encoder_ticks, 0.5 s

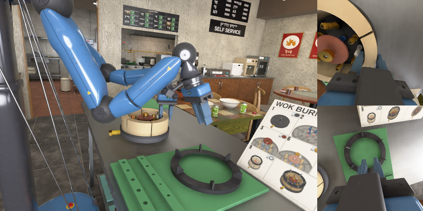R joints 32 20 115 0 -111 -32, 505 -478 1025, 34 -21 -91, -4 -98 21, 22. L joints -37 42 59 0 -101 111, 550 -141 916, 0 0 -100, 96 -28 0, 39. Torso joints 693. Base. Camera 91 -918 1226, 45 85 -27, 89 -45 7
2408,2276,3358,2047,782,1687,22,1625,2531,2714,2048,897,3308,39,693,0,0,2048

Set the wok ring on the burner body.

2408,2272,3357,2047,788,1687,22,1625,2530,2710,2048,903,3308,38,705,0,0,2048
